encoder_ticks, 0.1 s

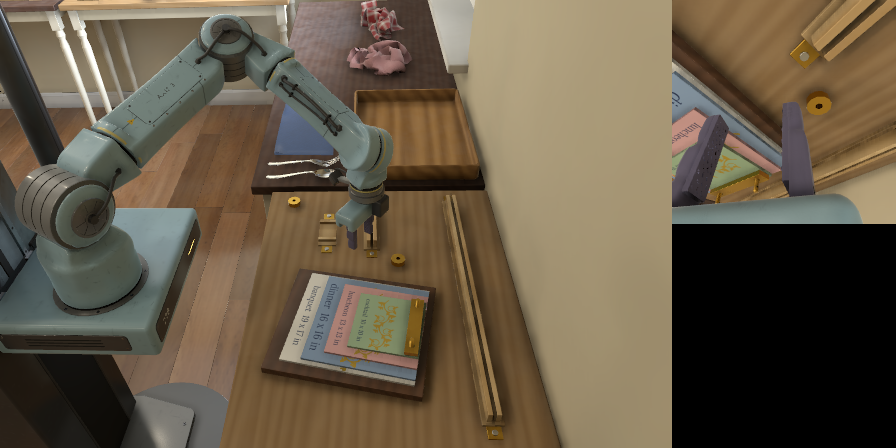R joints -60 70 -67 104 54 74 -23, 544 173 93, 1 -1 -100, 56 83 0, 45. Torso joints 582. Base. Camera 544 -650 819, -6 75 -65, 100 4 -4
1360,2844,1285,3235,2659,2895,1787,45,582,0,0,2048

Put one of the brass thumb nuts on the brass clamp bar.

1285,2844,1290,3265,2679,2879,1797,45,582,0,0,2048
